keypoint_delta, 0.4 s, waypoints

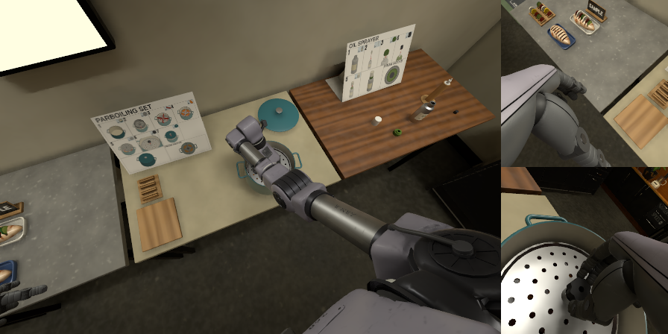R 86 819 381, 1 100 1, 77 0 -64, 31, tips 16 21 124, 22 68 125, 5 66 125, -12 43 56, -28 40 51. L -468 487 -63, 40 86 32, 90 -44 6, 96, tips 15 12 123, 26 -105 124, 5 -106 125, -16 -106 122, -40 -102 103. Base. Head -35 66. Camera 933, 0 91 41, 100 0 0

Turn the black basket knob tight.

R500499501490500495511500504t500496500i500504500m500504500r500499500l500500500 L500500500t500500500i500500500m500500500
